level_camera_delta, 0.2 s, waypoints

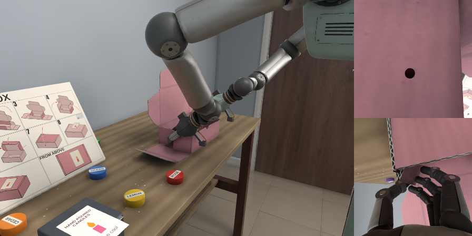R 125 341 1111, -62 66 42, -64 -11 -76, 5, tips 0 -12 143, 23 24 145, 0 11 146, -23 -6 142. L -16 389 948, -57 66 49, -58 10 -81, 0, tips 0 6 141, 23 -11 146, 0 -8 145, -23 -5 144. Base. Camera 423, 0 30 95, 100 -2 0

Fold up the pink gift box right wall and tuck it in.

R499507499500499499495t500513495i500497500m500487495r500497499 L502513500500501503500t500479487i500515494m500511494r500508496 B500500500
